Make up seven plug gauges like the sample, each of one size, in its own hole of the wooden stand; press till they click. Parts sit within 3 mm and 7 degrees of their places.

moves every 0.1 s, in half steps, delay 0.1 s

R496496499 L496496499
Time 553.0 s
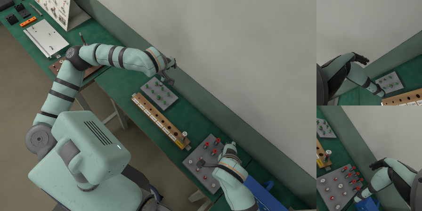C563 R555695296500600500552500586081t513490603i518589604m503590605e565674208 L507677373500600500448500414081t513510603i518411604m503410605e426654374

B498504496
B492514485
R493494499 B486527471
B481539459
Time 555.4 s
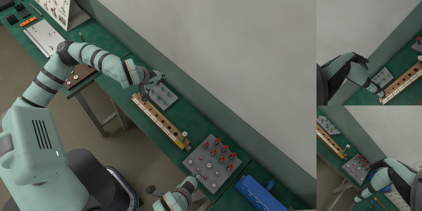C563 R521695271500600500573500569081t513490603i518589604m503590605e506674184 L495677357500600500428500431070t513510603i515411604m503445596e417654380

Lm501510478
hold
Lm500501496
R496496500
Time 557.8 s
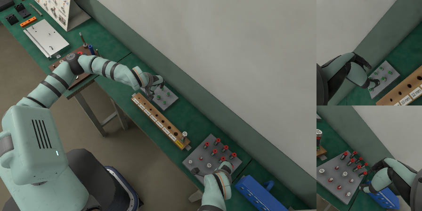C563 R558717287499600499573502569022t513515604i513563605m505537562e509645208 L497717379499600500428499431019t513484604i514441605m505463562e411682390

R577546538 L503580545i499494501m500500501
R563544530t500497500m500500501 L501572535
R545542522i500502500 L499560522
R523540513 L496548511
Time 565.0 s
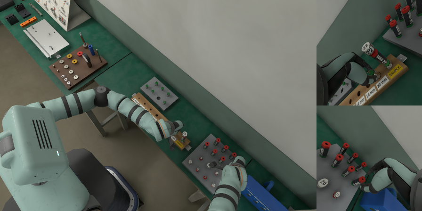C563 R576735296500600500573500569019t513517604i513561605m505537563e518653231 L519746339500600500427500432008t513476604i513448605m505462552e437701361

L498504499
L497506501
L496504500
L496500500
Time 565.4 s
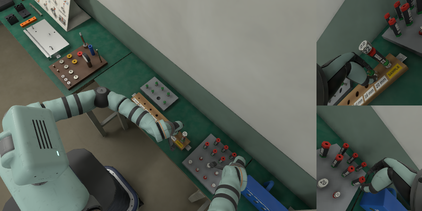C563 R576735296500600500573500569019t513517604i513561605m505537563e518653231 L519748339500600500427500432008t513476604i513448605m505462552e437701361

hold
hold
L498502499
L498508499
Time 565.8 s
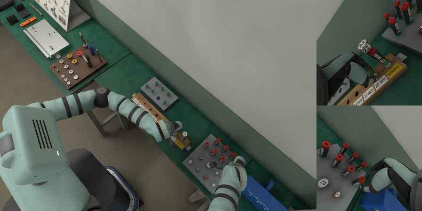C563 R576735296500600500573500569019t513517604i513561605m505537563e518653231 L519748339500600500427500432008t513476604i513448605m505462552e437702361

L496506500
L496502500t501492498i501508498
Lt500497499i500503499
Lt500501500i500499500
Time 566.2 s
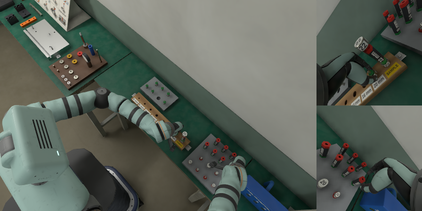C563 R576735296500600500573500569019t513517604i513561605m505537563e518653231 L519750339500600500427500432008t513476604i513448606m505462552e437703361

Lt500502500
Lt500502500i500499500
Lt500503500i500498500
Lt500505500i500493499m500500501
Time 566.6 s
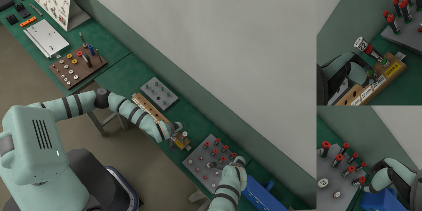C563 R576735296500600500573500569019t513517604i513561605m505537563e518653231 L519750339500600500427500432012t513478604i513445606m505462552e437703361

Lt500506500i500492499m500500502
Li500494500m500501507
Lm500501507
Lm500501506
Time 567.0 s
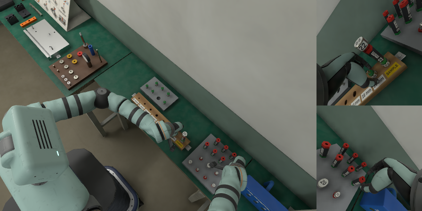C563 R576735296500600500573500569019t513517604i513561605m505537563e518653231 L519750339500600500427500432021t512483604i513438605m505463557e437703361

Lm500500504
hold
hold
L497474501t500498500i500503500e505482503
L496448503t501494499i501507499m500500499
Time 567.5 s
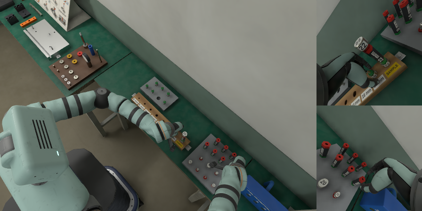C563 R576735296500600500573500569019t513517604i513561605m505537563e518653231 L519750339500600500427500432022t512484604i513437605m505463562e437703361

L492432510t500498500i500502500m499500500
L489428524i500499500
L479448555m500500501
L469474581
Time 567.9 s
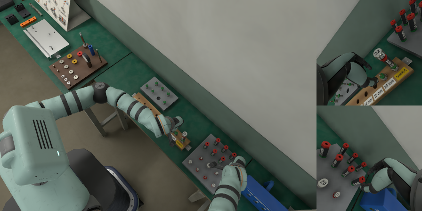C563 R576735296500600500573500569019t513517604i513561605m505537563e518653231 L519737341500600500427500432017t513481604i513441605m505463562e436696365

L467488594
L465492597
L466492595
L467494594
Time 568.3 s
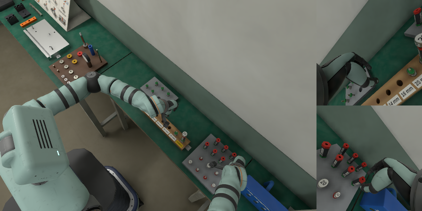C563 R576735296500600500573500569019t513517604i513561605m505537563e518654231 L512734361500600500427500432018t513482604i513439605m505463562e426695377

L467494594
L464494594
L464494594
L466494595
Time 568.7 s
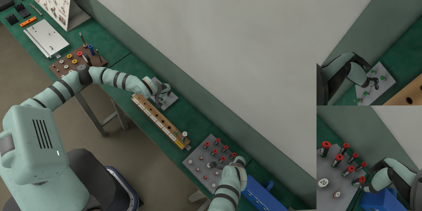C563 R576735296500600500573500569019t513517604i513561605m505537563e518654231 L504733385500600500427500432018t513482604i513439605m505463563e412695388

L466494595e463492521
L466496591e467492518
L471514573
L480534553
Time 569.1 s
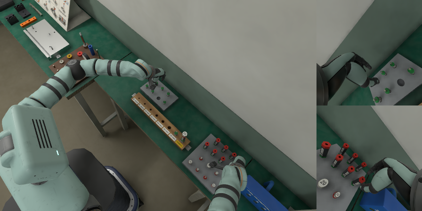C563 R576735296500600500573500569019t513517604i513561605m505537563e518653231 L498733404500600500427500432018t513482604i513439605m505463563e406694392

L488538530
L495534509
L496522498
L497506496
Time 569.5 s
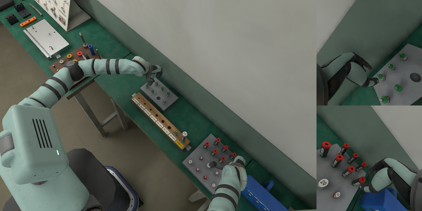C563 R576735296500600500573500569019t513517604i513561605m505537563e518654231 L496741411500600500427500432018t513482604i513439605m505463563e403698392

L496500498
hold
hold
hold
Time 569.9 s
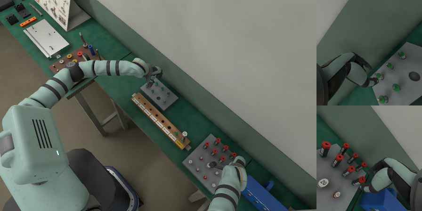C563 R576735296500600500573500569019t513517604i513561605m505537563e518654231 L495742411500600500427500432018t513482604i513439605m505463563e403699392

L498514499
L498530499
L497536501
L498534499t500499500i500502500
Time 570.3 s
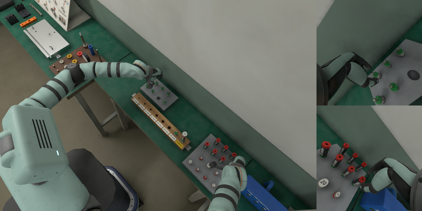C563 R576735296500600500573500569019t513517604i513561605m505537563e518654231 L495747411500600500427500432018t513482604i513439605m505463563e403701391

L498520499t500496500i500504500m500500499
L498504499t500499500i500501500m499500500
L496498498t500496499i500503499m500500499
Lt500501500i500499500m500500501
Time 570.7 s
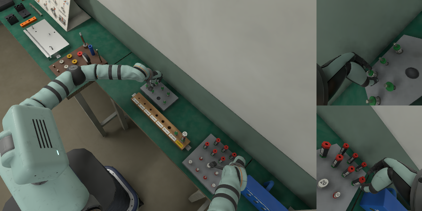C563 R576735296500600500573500569019t513517604i513561605m505537563e518654231 L496752411500600500427500432015t513480604i513442605m505463562e403704391

Lt500497500i500504500
hold
Lt500497500
Lt500497500i500504500
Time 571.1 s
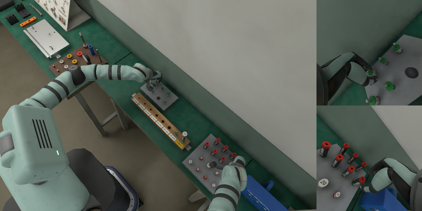C563 R576735296500600500573500569019t513517604i513561605m505537563e518654231 L496752411500600500427500432010t513477604i513445605m505464563e403704391

Lt500497500i500504500
Lt500497500i500504500
Lt500497500i500504500
Lt500499499i500502499m500500499
Lt500495499i501506498m500500498
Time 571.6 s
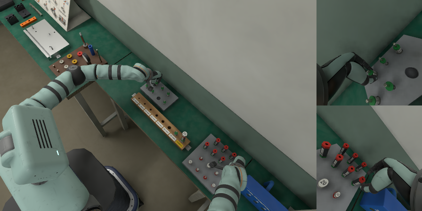C563 R576735296500600500573500569019t513517604i513561605m505537563e518654231 L496752411500600500427500432006t513474604i513448606m505463563e403704391

Lt500492498i501509497m500500497
hold
Lt501490497i501508497m500500497
Li501509497
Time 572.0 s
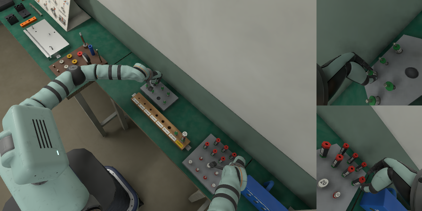C563 R576735296500600500573500569019t513517604i513561605m505537563e518654231 L496752411500600500427500432005t513474604i513450605m505463560e403704391

Lt501490497m500500497
hold
L497488501t501490497i502510497m500500497
L498474499
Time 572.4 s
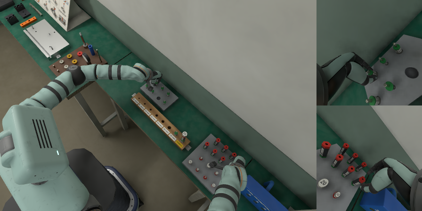C563 R576735296500600500573500569019t513517604i513561605m505537563e518654231 L496751411500600500427500432005t513473604i513450605m505463557e403704391

L501456487
L505438466m500500498
L512440441
L520458415
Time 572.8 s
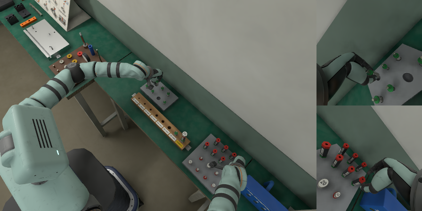C563 R576735296500600500573500569019t513517604i513561605m505537563e518654231 L497741406501600500427501432004t513473604i514450605m505463554e404700391

L524478399m500499499e539490483
L524490394
L525496393
L525500393
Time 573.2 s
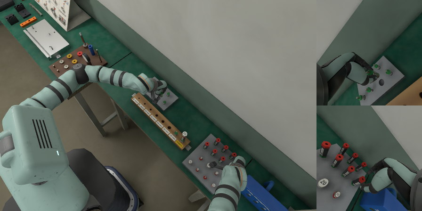C563 R576735296500600500573500569019t513517604i513561605m505537563e518654231 L502738384500600500427501432005t513473604i514450605m505462553e411698388

L524504394
L524508394
L522512398
L520512406
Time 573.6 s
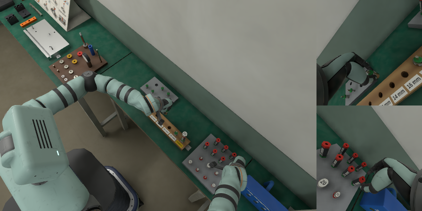C563 R576735296500600500573500569019t513517604i513561605m505537563e518654231 L508740360500600500427500432005t513473604i514450605m505462553e422699380

L514516430
L507524463
L502522485
L497512496
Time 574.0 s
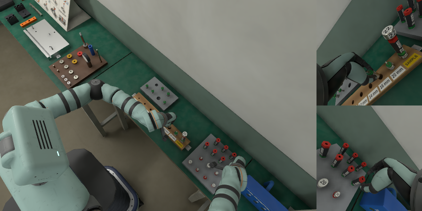C563 R576735296500600500573500569019t513517604i513561605m505537563e518653231 L512745347500600500427500432005t513473604i514450605m505462553e430702371

hold
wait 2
L497498501
L497500501
L496502500
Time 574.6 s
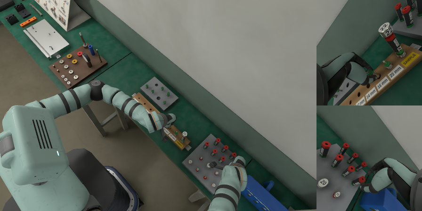C563 R576735296500600500573500569019t513517604i513561605m505537563e518653231 L512746347500600500427500432005t513473604i514450605m505462553e430703370

L496506498
L498506499e503498499
L497504501
L496500500t502490497
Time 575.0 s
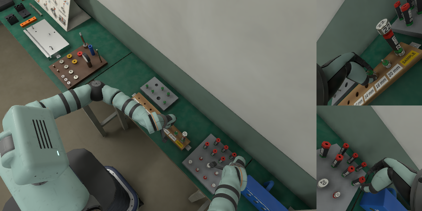C563 R576735296500600500573500569019t513517604i513561605m505537563e518654231 L512748347500600500427500432005t513473604i514450605m505462553e430703371

hold
hold
hold
L497502501
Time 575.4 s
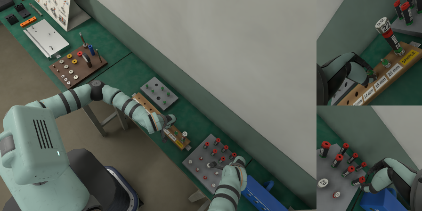C563 R576735296500600500573500569019t513517604i513561605m505537563e518654231 L512748347500600500427500432005t513473604i514450605m505462553e430704371

L497508501
L496506498
L496502498t501492498i500507498
Lt500497499i500502499
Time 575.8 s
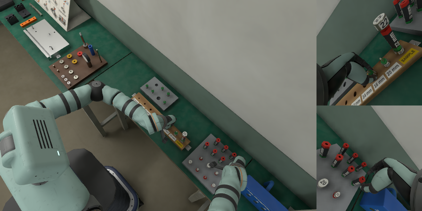C563 R576735296500600500573500569019t513517604i513561605m505537563e518654231 L512750347500600500427500432005t513473604i514450605m505462553e430705370

Lt500501500i501500500
Lt500502500i501499500
Lt500502500i500499500
Lt500502500i499498500
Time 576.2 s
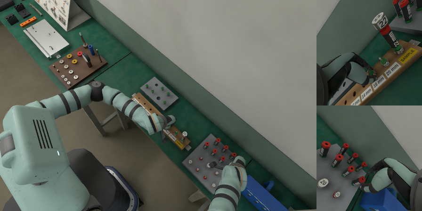C563 R576735296500600500573500569019t513517604i513561605m505537563e518654231 L512751347500600500427500432007t513475604i514448606m505462553e430705370

Lt500505500i500493500m500500501
Lt500506500i500492500m500499503
Lm500501505
Li499497500m500500505
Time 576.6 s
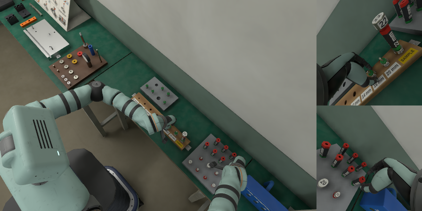C563 R576735296500600500573500569019t513517604i513561605m505537563e518654231 L512751347500600500427500432017t513480604i514441605m505462555e430705370

Lm500500504
Lm500501504
Lm500500502
Lm500500501
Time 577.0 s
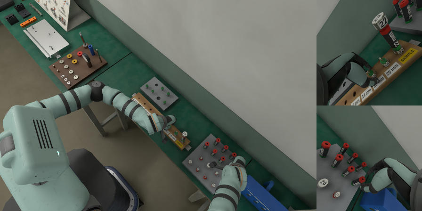C563 R576735296500600500573500569019t513517604i513561605m505537563e518654231 L512751347500600500427500432018t513482604i513439605m505463561e430705370

Lm500500501
L497492501i500501500
L497472501
L496448503
L497430514m500500501
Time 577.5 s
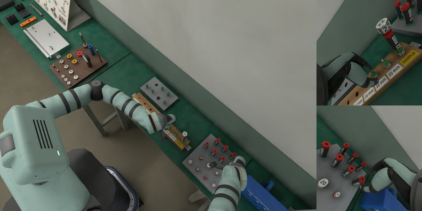C563 R576735296500600500573500569019t513517604i513561605m505537563e518654231 L512747347500600500427500432018t513482604i513440605m505463562e430704371

L498426533
L496448564
L494474593
L495488605
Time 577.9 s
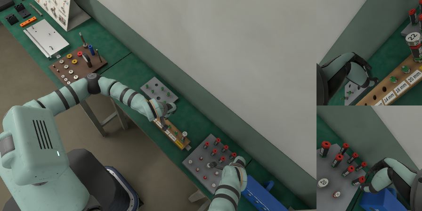C563 R576735296500600500573500569019t513517604i513561605m505537563e518654231 L512734358500600500427500432018t513482604i513440605m505463562e428697375

L496492607
L496492607
L496494603
L495510588
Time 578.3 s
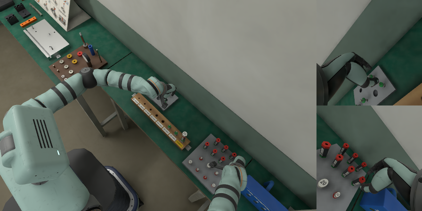C563 R576735296500600500573500569019t513517604i513561605m505537563e518654231 L511733382500600500427500432018t513482604i513440605m505463563e421696382

L495528568
L496538537
L497538510
L497522501
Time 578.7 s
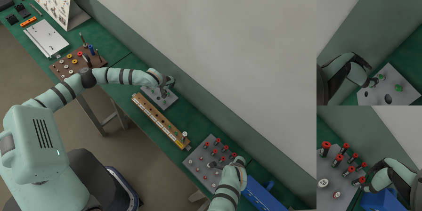C563 R576735296500600500573500569019t513517604i513561605m505537563e518654231 L511740394500600500427500432018t513482604i513440605m505463563e419698383

L496508498
hold
hold
hold
L497512501
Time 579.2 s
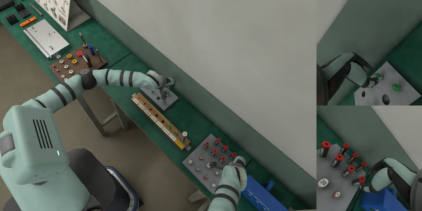C563 R576735296500600500573500569019t513517604i513561605m505537563e518654231 L511743394500600500427500432018t513482604i513440605m505463563e419700383

L497530501
L496536500e505512491
L496534500t500498501i500501500e504510493
L496520500t500498500i500504499
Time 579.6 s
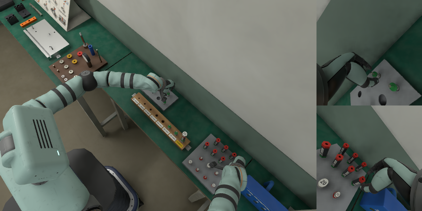C563 R576735296500600500573500569019t513517604i513561605m505537563e518654231 L511748395500600500427500432018t513482604i513440605m505463563e419702382

L496508498t500493499i501508498m500500498
L498498499t500499500i499500500m500501500
Li499497501m500500501
Lm500500501
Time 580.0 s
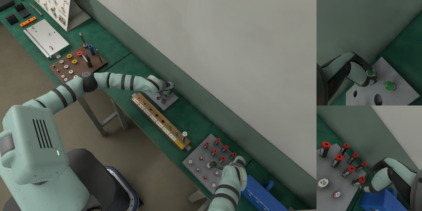C563 R576735296500600500573500569019t513517604i513561605m505537563e518654231 L511752394500600500427500432011t513478604i513445604m505463562e419703381

Lt500498500i500502500
Lt500495500i501506500
Lt500495500
Lt499496500i500505500
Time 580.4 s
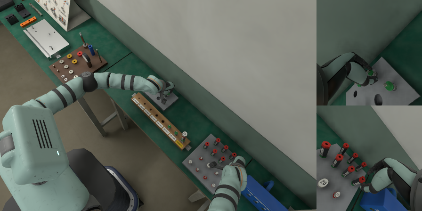C563 R576735296500600500573500569019t513517604i513561605m505537563e518654231 L511752394500600500427500432009t513476604i513445605m505463563e419703381

Lt500496500i500505500
Lt500496500i500505500
Lt500499500i500503500
Lt500496498i501505498m500500499
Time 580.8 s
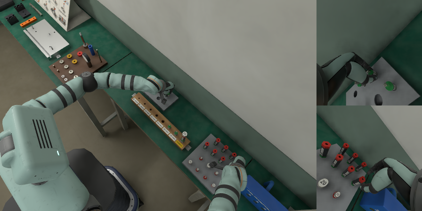C563 R576735296500600500573500569019t513517604i513561605m505537563e518654231 L511752394500600500427500432004t513473605i513449606m505463563e419703381

Lt501492497i502509496m500500497
Lt501489496i502510496
Lt501489497m500500497
Lt500493498i500506498m500500497
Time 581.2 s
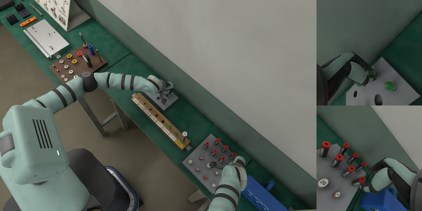C563 R576735296500600500573500569019t513517604i513561605m505537563e518654231 L511752394500600500427500432003t513473604i514451605m505463560e419703381

Lt500496499i500503499
Lm500500497
hold
L496494500
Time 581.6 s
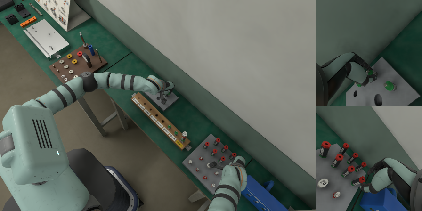C563 R576735296500600500573500569019t513517604i513561605m505537563e518654231 L511752394500600500427500432004t513473604i513450605m506463556e419703381

L496480500
L496464495
L494446478
L489436457
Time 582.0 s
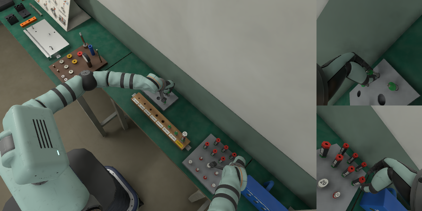C563 R576735296500600500573500569019t513517604i513561605m505537563e518654231 L511745392500600500427500432004t513473604i513450605m506463556e418701383

L483446431i501505499
L480464409t501494498i501506498
L479488397t501493498i501507498m500500499
L478506394t501492498i501508497m500499498e518506485
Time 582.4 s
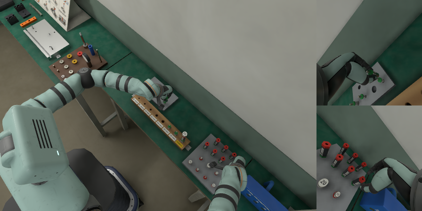C563 R576735296500600500573500569019t513517604i513561605m505537563e518654231 L508737377501600501427501432004t513473604i513450605m506463556e418699383

L479516402t501491498i501509497
L482520417t501490497i501510497m500499498
L486528447t501491498i501508498
L491532475t501493498i501507498
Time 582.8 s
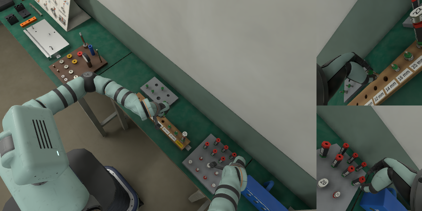C563 R576735296500600500573500569019t513517604i513561605m505537563e518654231 L504742357501600500427501432004t513472604i513451605m506462553e421701380

L495522493t501496499i501504499
L496508498m500501502
L497500501t500496499
Lm500501502
